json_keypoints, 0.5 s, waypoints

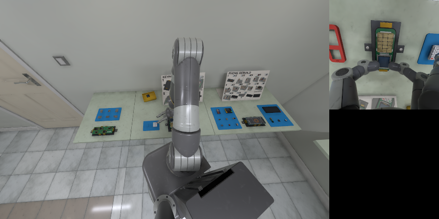R 415 -169 46, 0 0 -100, 41 91 0, 20, tips 0 -23 158, 30 124 157, 0 21 160, -30 124 157. Base. Head -28 55. Camera 4 122 916, 51 -27 -82, -47 -88 0
{"arm": {"points": [414.9, -169.0, 165.8, 406.3, -187.4, 45.8, 423.0, -150.5, 45.8], "thumb": [0.0, -23.0, 157.9], "index": [30.3, 124.4, 157.0], "middle": [0.0, 20.7, 159.9], "ring": [-30.3, 124.4, 157.1]}, "base": [0.0, 0.0, 0.000], "head": [-0.489, 0.959]}

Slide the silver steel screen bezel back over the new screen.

{"arm": {"points": [415.1, -168.8, 157.6, 406.6, -187.2, 37.6, 423.2, -150.4, 37.6], "thumb": [0.0, -23.3, 158.0], "index": [30.3, 124.5, 156.9], "middle": [0.0, 20.6, 160.4], "ring": [-30.3, 125.0, 156.4]}, "base": [0.2, 0.0, 0.000]}
